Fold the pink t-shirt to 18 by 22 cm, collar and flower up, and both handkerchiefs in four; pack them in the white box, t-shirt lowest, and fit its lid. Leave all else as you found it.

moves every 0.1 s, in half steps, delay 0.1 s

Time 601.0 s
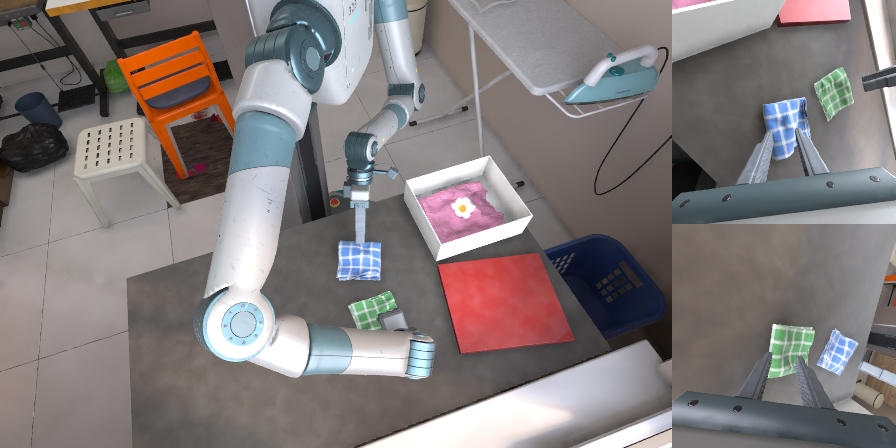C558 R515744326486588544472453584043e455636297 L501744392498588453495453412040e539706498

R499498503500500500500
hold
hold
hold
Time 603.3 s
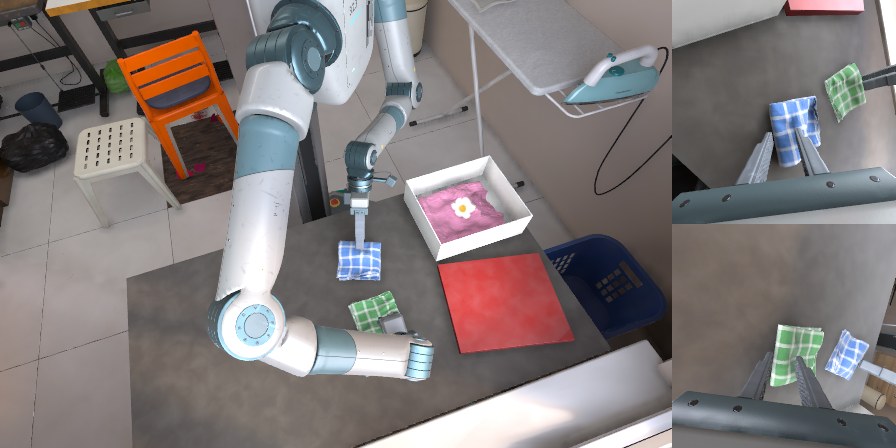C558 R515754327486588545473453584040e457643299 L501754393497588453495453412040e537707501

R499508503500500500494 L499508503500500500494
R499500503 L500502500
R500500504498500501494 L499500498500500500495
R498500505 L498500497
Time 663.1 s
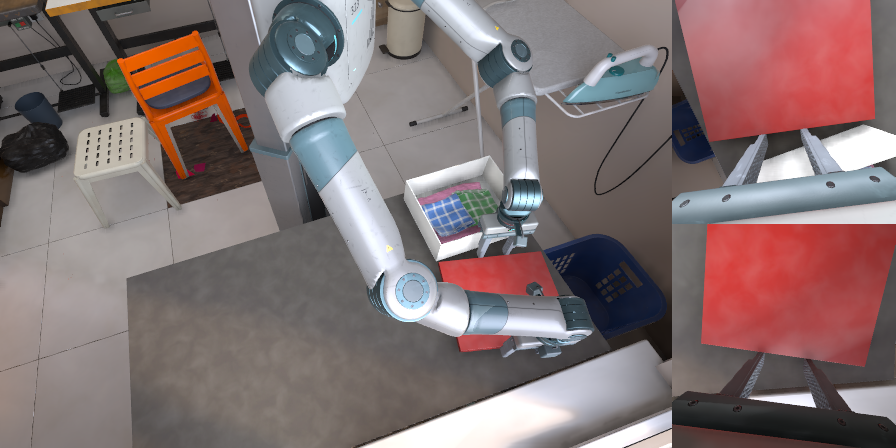C558 R598753315499600503600500510071e517657318 L594754383501600497401500490060e592657466

Le502494499
R500492516
R502496515 L499492494
hold
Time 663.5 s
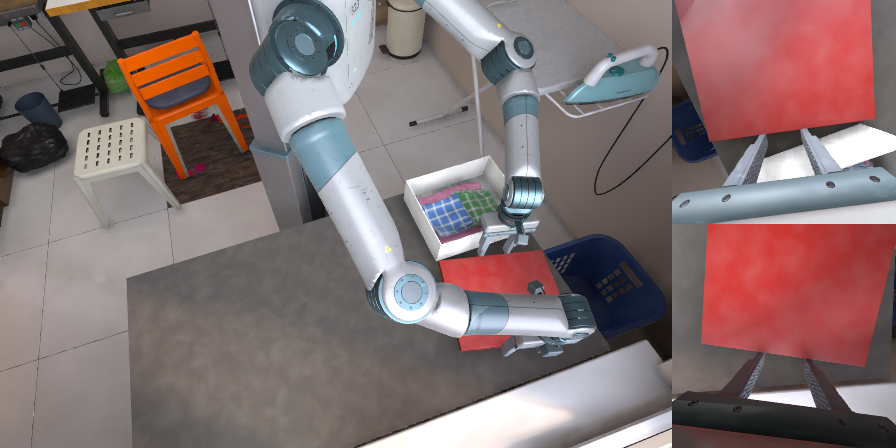C558 R598752316499600503600500510071e517657317 L594752383501600497401500490060e593656466

hold
hold
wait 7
R499492514 L498490492
R499488514 L498486492
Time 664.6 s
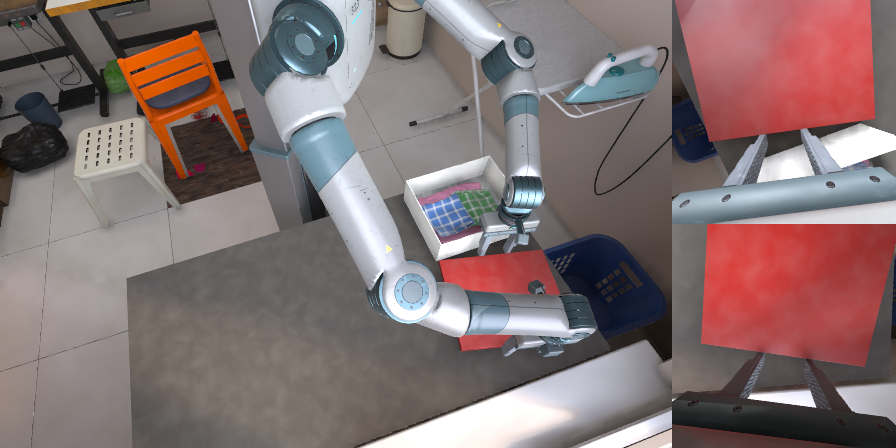C558 R598751316499600503599500510071e517657317 L594752383501600497401500490060e593656466

R501484513 L498482492
R501482513 L498480492
R502476515 L499472494
R500470516 L499466494
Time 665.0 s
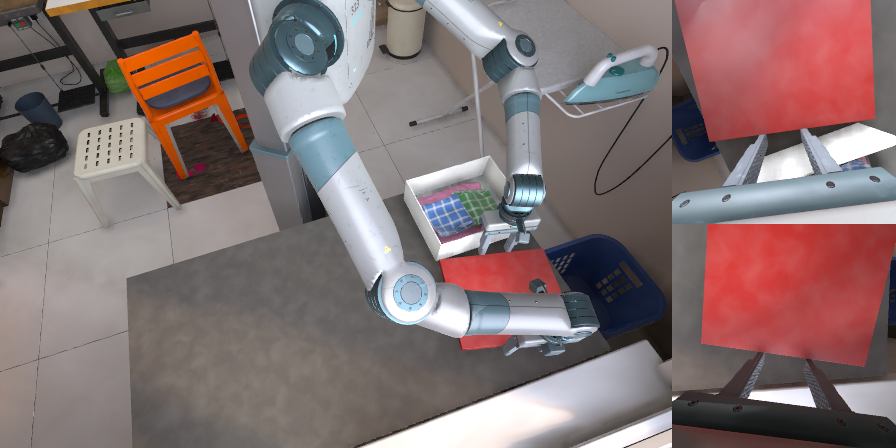C558 R598749315499600503599500510071e517656316 L594750383501600497401500490060e594655466

R499464514 L498460492
R499462514 L498460492
R501460513 L498458492
R501462513 L498458492
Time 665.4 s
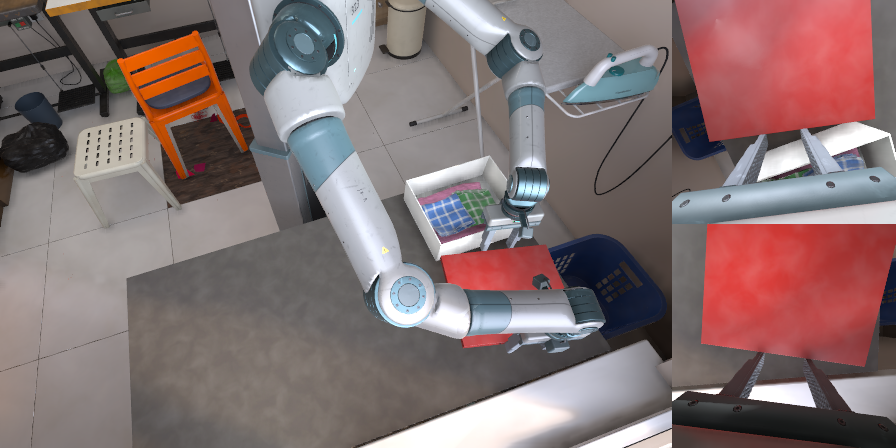C558 R598743316499600503600500510071e516654315 L594744383501600497401501490060e596653467

R502462515 L498458492
R500462516 L499460494
R500462516 L499460494
R499462514 L499460494
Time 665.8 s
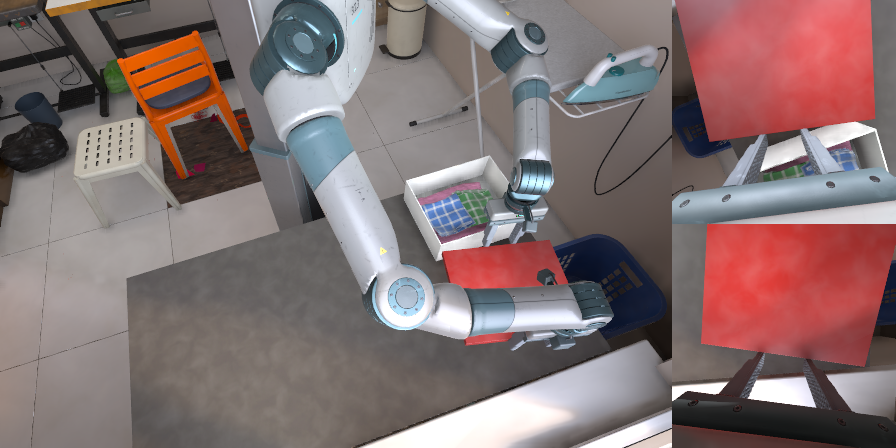C558 R598736316499600503600500510071e514651312 L594737383501600497401501490060e598649468

R500466516 L497462495e511480503
R499470519504498500500 L496466498e512480505
R498472522 L496470500496498500500
R499474523 L494472501
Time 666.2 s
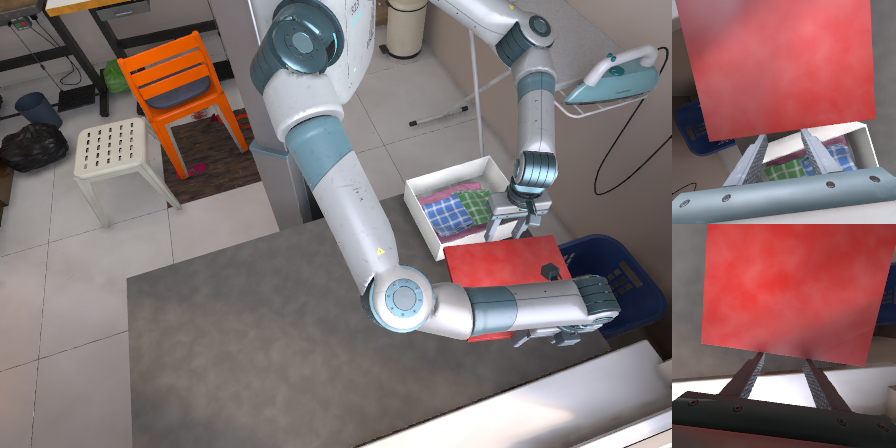C558 R598732316500600503599500510071e514649311 L594732384501600497401501490060e600646469

R499478526 L494476506
R497484531504498500500 L493480508496498500500
R498488533 L493484511
R497490536504498500500 L492486514496498500500
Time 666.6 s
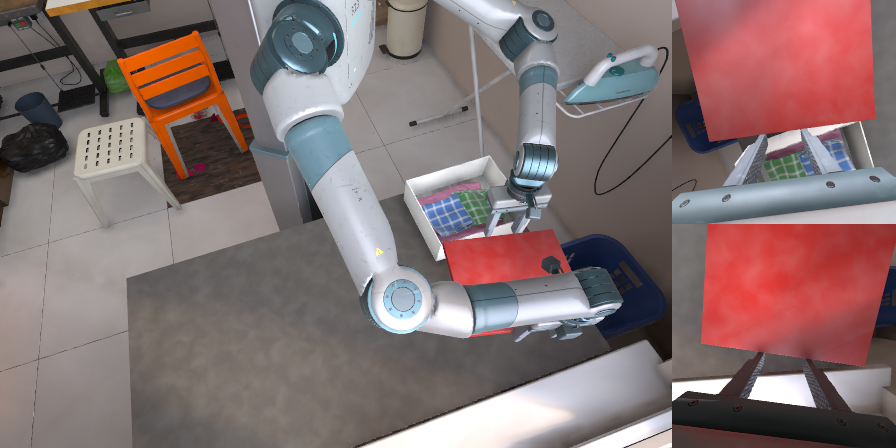C558 R597728319500600503599500511071e513648310 L593729386501600497401501489060e602644471

R497492543504496500500 L489490522496496500500
R494494554 L485492531
R494496566503496501500 L482494542496496500500
R492498571503494501500 L482494549496494500500
